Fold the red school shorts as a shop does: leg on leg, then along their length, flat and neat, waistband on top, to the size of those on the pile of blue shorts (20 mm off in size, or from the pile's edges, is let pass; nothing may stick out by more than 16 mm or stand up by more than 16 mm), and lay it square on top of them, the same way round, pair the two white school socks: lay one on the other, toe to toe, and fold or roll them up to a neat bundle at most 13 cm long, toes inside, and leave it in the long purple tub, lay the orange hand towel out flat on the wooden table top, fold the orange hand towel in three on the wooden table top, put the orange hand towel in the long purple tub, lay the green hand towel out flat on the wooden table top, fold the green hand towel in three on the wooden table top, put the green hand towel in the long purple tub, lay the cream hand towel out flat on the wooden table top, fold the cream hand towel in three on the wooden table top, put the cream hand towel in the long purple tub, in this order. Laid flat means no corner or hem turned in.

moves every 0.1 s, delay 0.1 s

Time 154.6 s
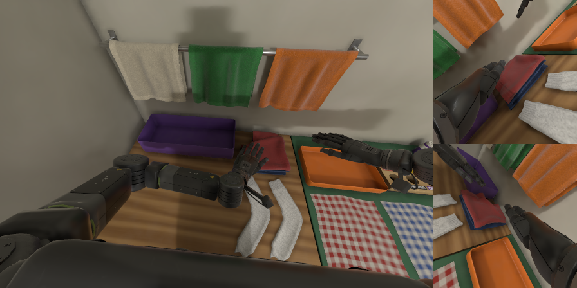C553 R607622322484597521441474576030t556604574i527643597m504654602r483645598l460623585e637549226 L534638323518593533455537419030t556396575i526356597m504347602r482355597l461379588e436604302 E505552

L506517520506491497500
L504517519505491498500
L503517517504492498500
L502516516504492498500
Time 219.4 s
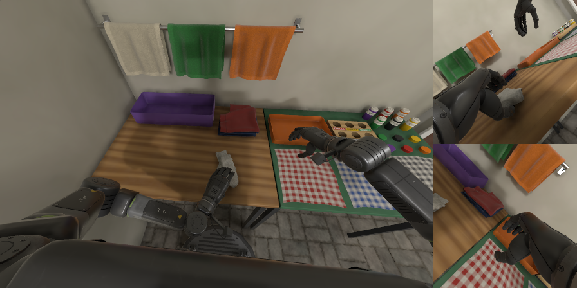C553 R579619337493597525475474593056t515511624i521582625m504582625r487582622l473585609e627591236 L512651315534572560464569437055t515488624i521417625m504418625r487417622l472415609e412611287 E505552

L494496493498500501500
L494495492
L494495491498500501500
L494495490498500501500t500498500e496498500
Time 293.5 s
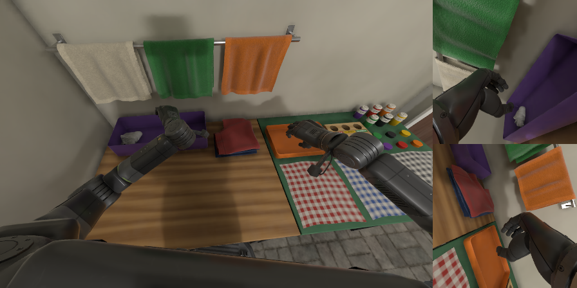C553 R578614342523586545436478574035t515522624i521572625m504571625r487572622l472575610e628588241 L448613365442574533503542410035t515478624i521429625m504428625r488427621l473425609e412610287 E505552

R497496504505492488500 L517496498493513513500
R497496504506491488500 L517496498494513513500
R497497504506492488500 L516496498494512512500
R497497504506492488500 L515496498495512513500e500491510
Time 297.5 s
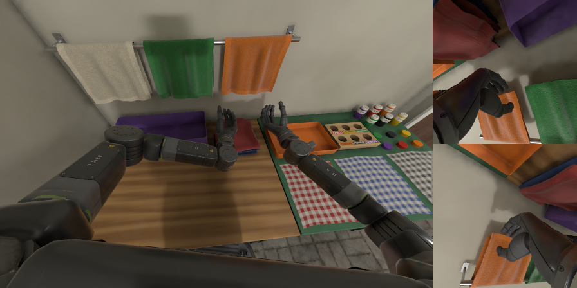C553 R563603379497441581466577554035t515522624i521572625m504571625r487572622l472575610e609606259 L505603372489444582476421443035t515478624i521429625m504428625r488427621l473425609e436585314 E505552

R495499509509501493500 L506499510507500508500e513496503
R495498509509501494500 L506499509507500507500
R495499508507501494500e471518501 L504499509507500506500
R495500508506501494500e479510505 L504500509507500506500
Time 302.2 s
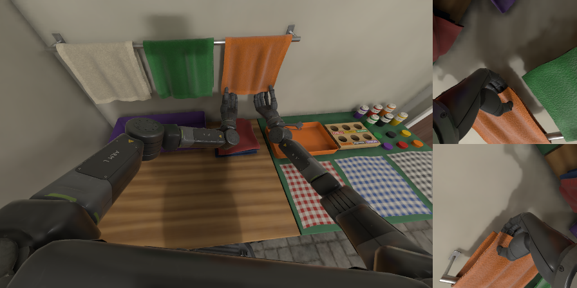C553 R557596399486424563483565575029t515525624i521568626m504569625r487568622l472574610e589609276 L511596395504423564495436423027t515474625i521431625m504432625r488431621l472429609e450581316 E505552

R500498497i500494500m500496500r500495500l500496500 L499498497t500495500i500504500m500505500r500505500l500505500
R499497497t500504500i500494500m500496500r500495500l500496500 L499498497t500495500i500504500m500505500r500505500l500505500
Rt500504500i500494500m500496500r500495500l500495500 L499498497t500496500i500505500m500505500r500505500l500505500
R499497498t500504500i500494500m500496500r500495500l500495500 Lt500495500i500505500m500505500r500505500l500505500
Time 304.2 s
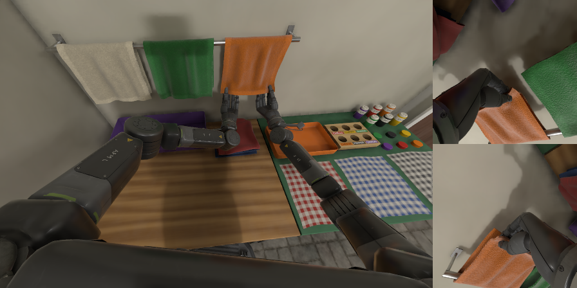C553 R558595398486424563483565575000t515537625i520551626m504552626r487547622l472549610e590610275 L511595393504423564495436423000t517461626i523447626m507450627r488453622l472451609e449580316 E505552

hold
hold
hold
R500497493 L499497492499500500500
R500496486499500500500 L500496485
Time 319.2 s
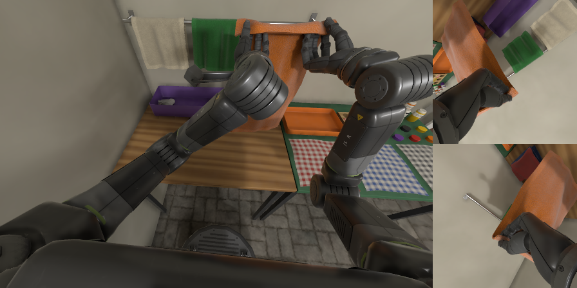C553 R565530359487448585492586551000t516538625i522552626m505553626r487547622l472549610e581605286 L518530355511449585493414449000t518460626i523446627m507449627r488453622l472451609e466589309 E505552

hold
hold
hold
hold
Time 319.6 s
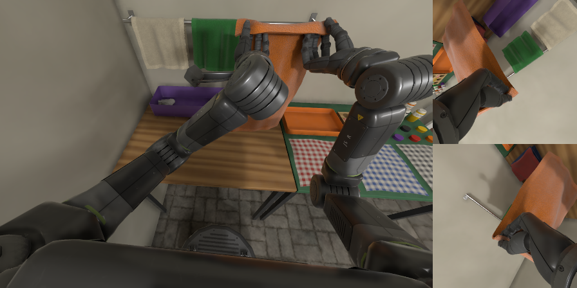C553 R565530359487448585492586551000t516538625i522552626m505553626r487547622l472549610e581605286 L518530355511449585493414449000t518460626i523446627m507449627r488453622l472451609e466589309 E505552

hold
hold
R492499499 L491499501e489497504
R484499501500501500500 L484499503500501500500e478493509
R478499502499501500500e495496506 L479499504e472491511
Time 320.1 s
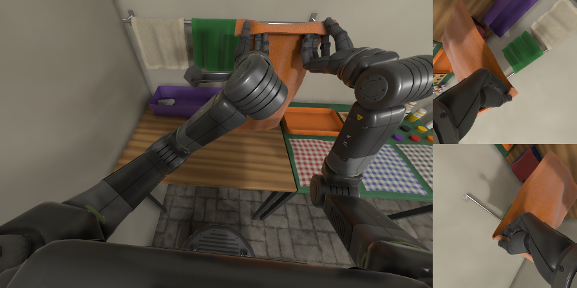C553 R564530359487448585492586551000t516538625i522552626m505553626r487547622l472549610e580605286 L517530356511449585493414449000t518460626i523446627m507449627r488452622l472451609e464589310 E505552

R476498503499501499500e499493507 L477499505499501500500e471491510
R476498503499501499500e514487505 L476499506e473494506
R475499504499501500500e534475504 L475499507499501500500e471495505
R474499505499501500500e548462505 L474500509498501500500e466494505
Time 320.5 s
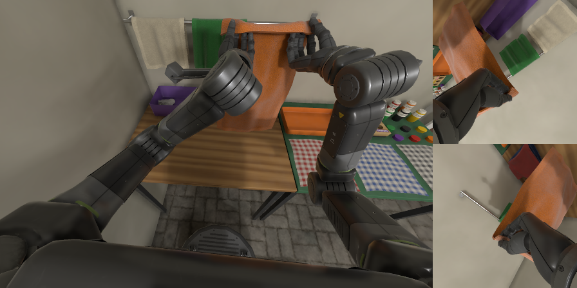C553 R555530361488450586493586550000t516538625i522552626m505553626r487547622l472549610e581602289 L509530358512449585493414450000t518460626i523446627m507449627r488453622l472451609e453586314 E505552

R473500506498501500500e546452507 L473500510498501500500e462490505
R472501508498501500500e535448510 L472500511498501500500e462490502
R471502509498501500500e523448512 L470501513498501500500
R472502510497501499500e510455514 L470502514498501500500
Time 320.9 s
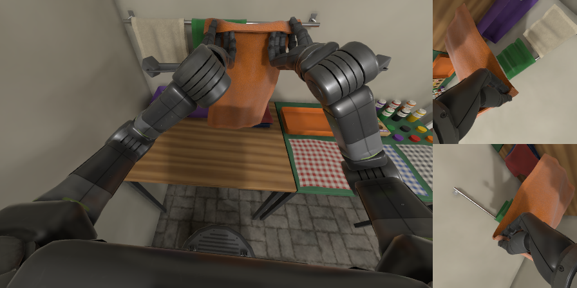C553 R543531365491451587494587548000t516538625i522552626m505553626r487547622l472549610e600580293 L496531363514452587492412453000t518460626i523446627m507449627r488453622l472451609e435583315 E505552

R472502511497501499500e499461515 L471502515498501501500
R473502512497501500500e491468515 L472501516498501501500
R473502512497501500500e486475515 L473502517498501500500
R475503513497501499500e483483514 L475504518498501500500
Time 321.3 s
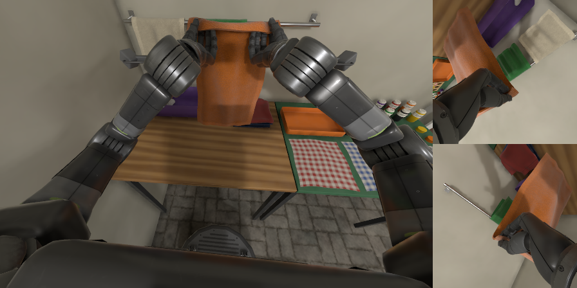C553 R532532370493455589496589545000t516538625i522552626m505553626r487547622l472549610e597566299 L485532370515455588492411455000t518460626i523446627m507449627r488453622l472451609e424584312 E505552

R476503514497501499500e479487514 L476503518497501501500
R478503515497500500500e479491512 L478503519497501501500i496523489
R479504517497500500500e479491511 L480504521497501500500
R481504520497500500500e482491509 L481505524497501500500
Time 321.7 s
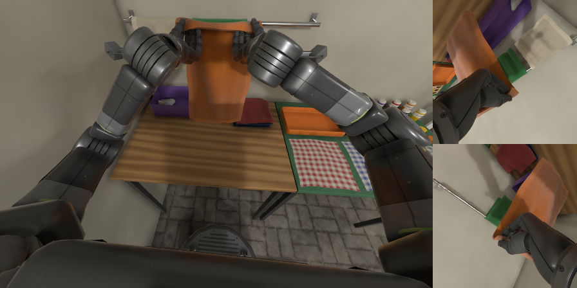C553 R524534376493458591497591542000t516538625i522552626m505553626r487547622l472549610e591562303 L477534377517458589492409459000t517460626i523446627m507449627r488453622l472451609e419584310 E505552

R482506523496501500500e480490509 L481506526497501501500
R484506524496501500500e483485508 L483507527497501501500
R486508525496500499500e484485507 L485508528496500501500
R489508525497500499500e484489506 L489507527496500501500
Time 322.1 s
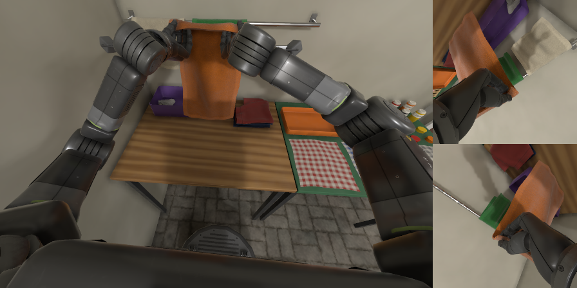C553 R516537385495463593498593537000t516538625i522552626m505554626r487547622l472549610e583558307 L469537389518462591492407463000t517459626i522446627m507449627r488453622l472451609e414584308 E505552

R492507524497500500500e487491504 L492506525497500501500
R496508521497500500500e491487503 L496507522497501501500
R499507518497500500500e494485502 L500507519497500501500
R501507517497500500500e495486501 L501506517497500500500
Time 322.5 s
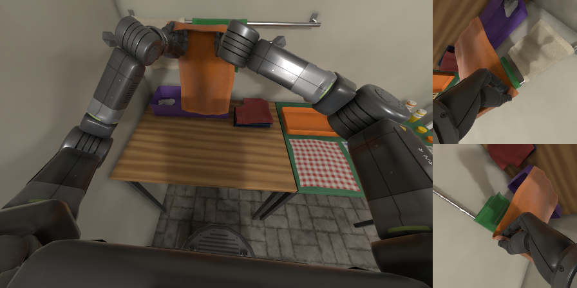C553 R512541397495467594499594533000t516538625i522552626m505554626r487547622l472549610e577551309 L465541401519468593493405468000t517459626i522445627m507449627r488453622l472451609e415581309 E505552

R502506515497499500500e497486500 L502506515498500500500
R502506513e496487501 L502507514498500501500
R502506512498500500500e495491501 L502507513498500501500
R502506512498500500500e494498501 L502506511
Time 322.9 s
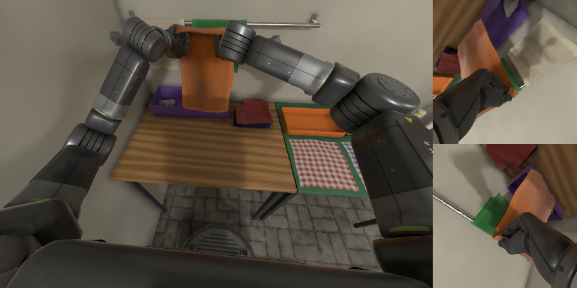C553 R512544403494470595498595530000t516538625i522552626m505554627r487547622l472549610e576547309 L465544407519470594494405471000t517459626i522445627m507449627r488453622l472451609e416581311 E505552

R502504511498500500500 L501503509499500500500
R502506509498500500500 L501505508498500500500
R501505507498500500500 L502504508
R501503506 L502503507499500501500
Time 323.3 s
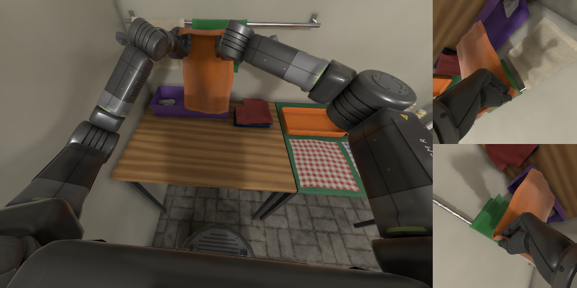C553 R513548409495473596499596527000t516538625i522552626m505554627r487547622l472549610e573547310 L466548413519473594494404474000t517459626i522445627m507449627r488453622l472451609e419580312 E505552

R502502505499500500500m500487493 L501503505499500501500
R502501503 L501501502
R501500500
hold
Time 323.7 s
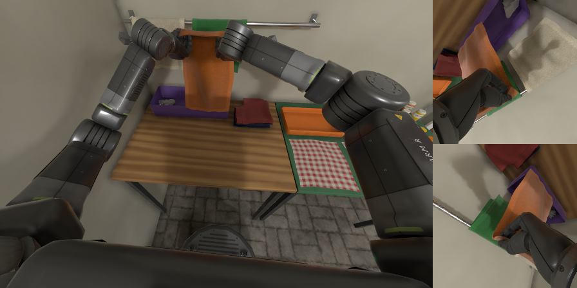C553 R513549411495474596499597526000t516538625i522552626m506554627r487547622l472549610e572547310 L466549415519474595495403475000t517459626i522445627m507449627r488453622l472451609e420579312 E505552

hold
hold
hold
hold
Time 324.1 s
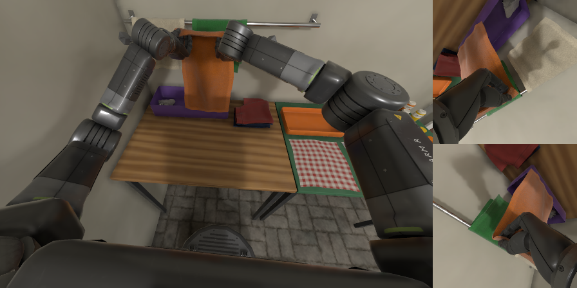C553 R513549411495474596499597526000t516538625i522552626m507554627r487547622l472549610e572547310 L466549415519474595495403475000t517459626i522445627m507449627r488453622l472451609e420579312 E505552

R503498498 L502498499
L503498499
hold
hold
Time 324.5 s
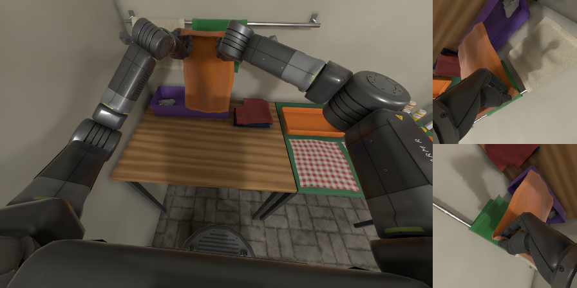C553 R514549411495474596499597526000t516538625i522552626m507554627r487547622l472549610e572547310 L467549415519474595495403475000t517459626i522445627m507449627r488453622l472451609e420579313 E505552

hold
hold
hold
hold
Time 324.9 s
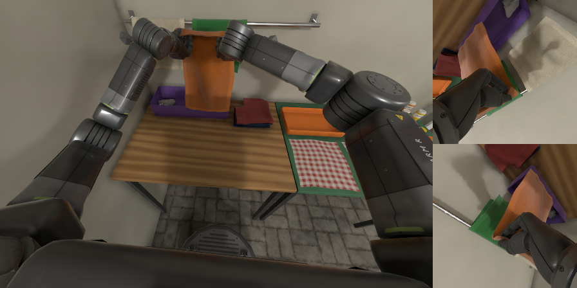C553 R514549411495474596499597526000t516538625i522552626m507554627r487547622l472549610e572547310 L467549415519474595495403475000t517459626i522445627m507449627r488453622l472451609e420579313 E505552

hold
hold
hold
hold
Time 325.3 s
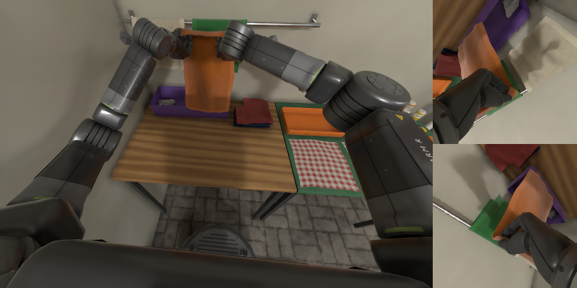C553 R514549411495474596499597526000t516538625i522552626m507554627r487547622l472549610e572547310 L467549415519474595495403475000t517459626i522445627m507449627r488453622l472451609e420579313 E505552

hold
hold
hold
hold
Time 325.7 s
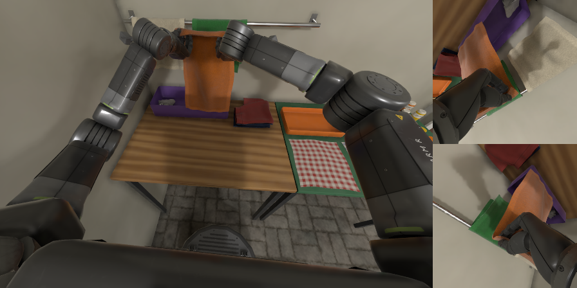C553 R514549411495474596499597526000t516538625i522552626m507554627r487547622l472549610e572547310 L467549415519474595495403475000t517459626i522445627m507449627r488453622l472451609e420579313 E505552

R502505500 L502504499
R503510501 L503510500500499500500
R504514502499500500500 L503514501499498500500
R504514502 L503514501499498500500
R503515502 L503515500499498500500
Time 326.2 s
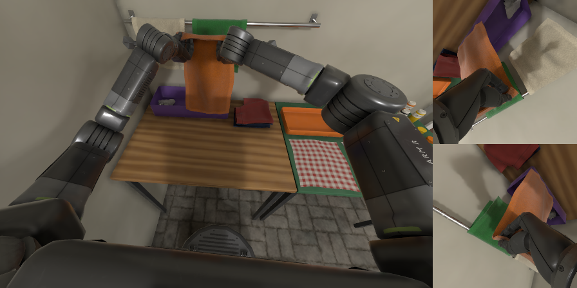C553 R514553412494475597499597525000t516538625i522552626m507554627r487547622l472549610e572549310 L467553415518475595495403475000t517459626i522445627m507449627r488453622l472451609e421581312 E505552

R503515501499500500500 L503515500499498500500
R502517500 L503517499499498500500
R503517499499500500500 L503517499499498500500
R502517499499500500500 L503517499499498500500
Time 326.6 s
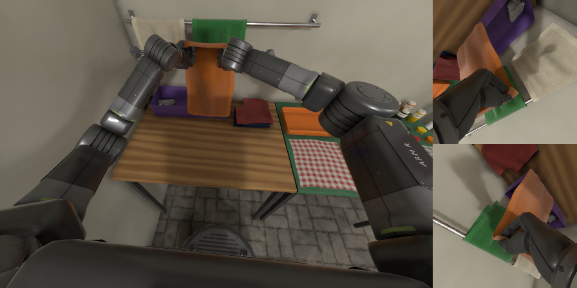C553 R515561413494476597499597524000t516538625i522552626m507554627r487547622l472549610e572554310 L468561416515476596496403477000t517459626i522445627m507449627r488453622l472451609e422584311 E505552

R502517498 L502517499499498500500
R501517496498500500500 L501518497
R500515492498500500500 L500516494498499501500
R499515486498500500500 L499516487497499501500
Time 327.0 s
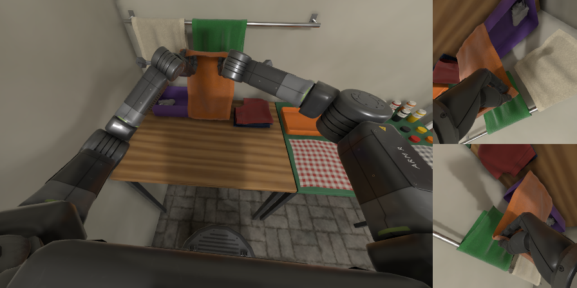C553 R515568412494478597499598522000t516538625i522552626m507554627r487547622l472549610e573557310 L468568416513477597496403478000t517459626i522445627m507449627r488453622l472451609e422587310 E505552

R499515480498500500500 L499515481498498500500e496514491
R499516477497500500500 L499515477498498500500e495516489
R499516476497500500500 L499515476497499500500e493515489
R499516477497500500500e509505497 L499516477497499501500
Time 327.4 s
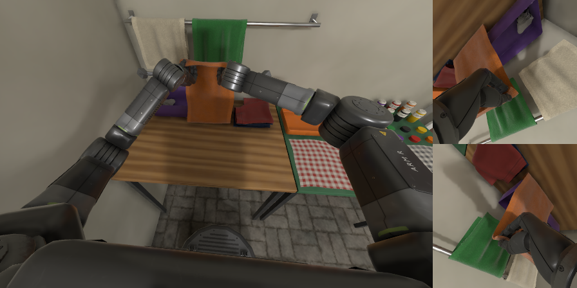C553 R515575404494482598499598518000t516538625i522552626m507554627r487547622l472549610e577561308 L468576408511481598498402481000t517459626i522445627m507449627r488453622l472451609e419594305 E505552

R499518478497500500500 L499518478497499501500
R499518478497500500500 L499518478497499500500
R498519478496500500500 L498519478496498500500
R498518478496500499500 L499519478496498500500
